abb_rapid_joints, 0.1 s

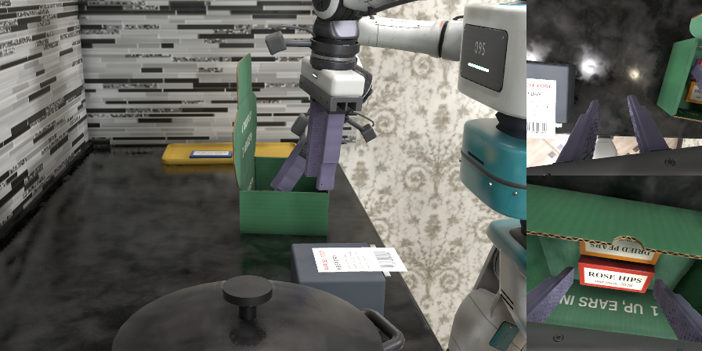R joints 97 27 -107 118 -123 81 104, 489 -89 909, 53 -6 -85, 11 99 0, 116. L joints 133 40 -125 110 -62 70 -109, 435 170 1022, 7 -10 -99, 25 -96 11, 40. Torso joints 354. Base. Camera 539 1078 1291, -2 -96 -28, -100 2 0
T_ROB_R: MoveAbsJ [96.7,26.8,-106.8,117.7,-123.3,80.7,103.6], vmax, fine, tool0;
T_ROB_R: g_MoveTo 116.3;
T_ROB_L: MoveAbsJ [133.0,40.4,-124.9,110.1,-61.7,69.7,-108.8], vmax, fine, tool0;
T_ROB_L: g_MoveTo 40.4;
Set_torso [354.0];
Set_base [0.0,0.0,0.0];

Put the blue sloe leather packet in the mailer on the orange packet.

T_ROB_R: MoveAbsJ [98.8,27.3,-104.8,118.7,-120.4,82.3,102.6], vmax, fine, tool0;
T_ROB_L: MoveAbsJ [133.1,40.5,-124.9,110.2,-61.7,69.7,-108.7], vmax, fine, tool0;
